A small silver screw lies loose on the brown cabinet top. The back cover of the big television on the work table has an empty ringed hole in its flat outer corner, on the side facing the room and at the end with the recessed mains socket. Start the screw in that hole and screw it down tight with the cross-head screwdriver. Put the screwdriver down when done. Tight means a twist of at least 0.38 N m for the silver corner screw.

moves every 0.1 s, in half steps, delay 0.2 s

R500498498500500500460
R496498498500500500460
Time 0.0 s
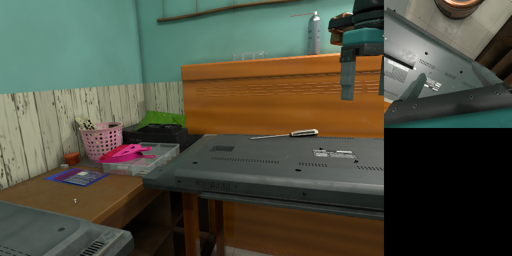C511 R588515384500600500408500461110

R492500501502500500460
R470504505504498502460
R445512513506498503464
R414520522511496505500
R390526530514494505500
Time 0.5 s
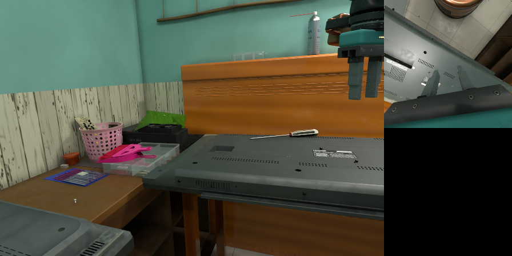C511 R586516384500600501408500461032

R376530531515494507500
R370532532517494507500
R369532534517494509500
R367530534517494509500
R367530534517494509500
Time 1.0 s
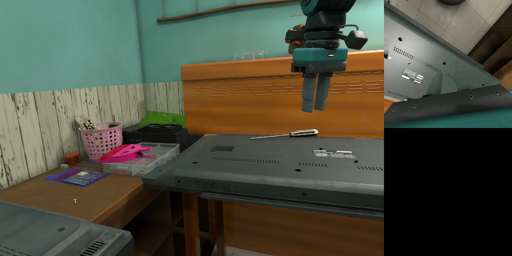C511 R561522391496599511410501457029

R367532534517494509500
R369532534517494509500
R369532534517494509500
R369530534517492509500
R369532534517492509500
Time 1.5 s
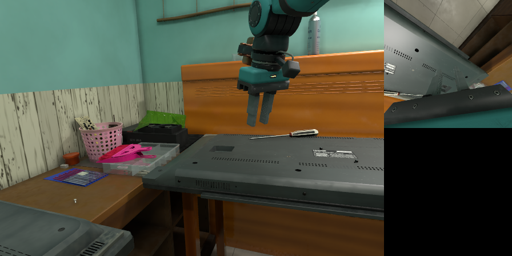C511 R532529399490597523412502453029

R369530534517494509500
R369532534515494509500
R369530534511494505500
R370532532502494502500
R370532530496494498500
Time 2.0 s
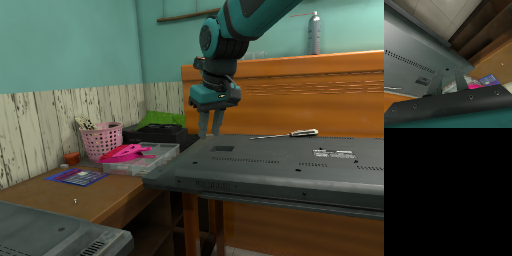C511 R504537407484593533414503449029

R372534530489494495500
R372534528485494491500
R372534528483494491500
R372534528481494492500
R374534528481494492500
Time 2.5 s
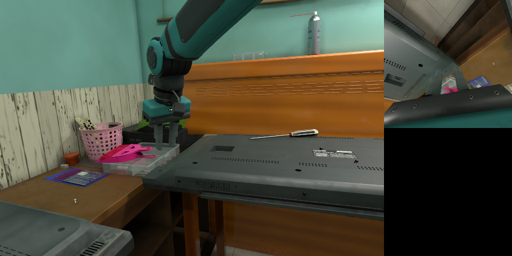C511 R475545414487596526417504445029

R374534526481494490500
R374532526483496489500
R376532525483496489500
R376532527483496491500
R386530526483494491500
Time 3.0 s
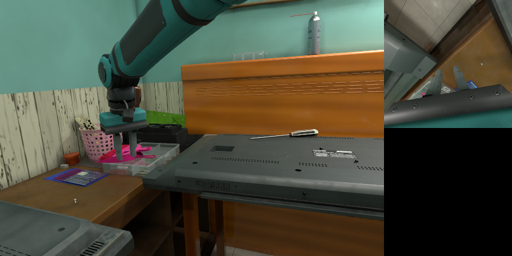C511 R447552420494599512419502441029

R398528521485496493500
R425518515489496495500
R455510508494498499500
R478502504
R494498503498500500500
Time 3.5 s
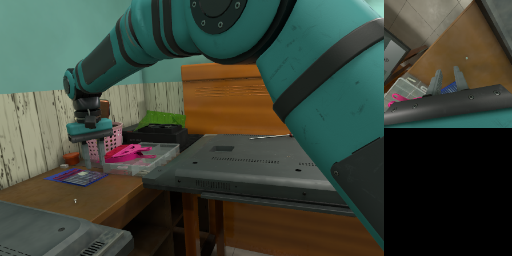C511 R424559425500600501421501439029

hold
hold
hold
hold
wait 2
R504494498
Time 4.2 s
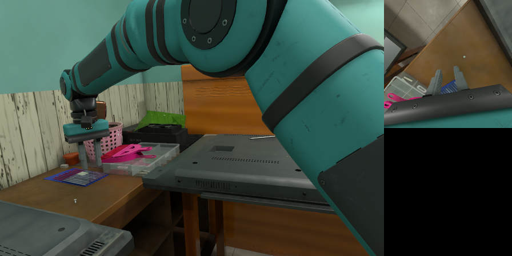C511 R423559426500600500421500438029

hold
R504494498
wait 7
R502498498
R498502496
R487512489
R474524482
R459538474
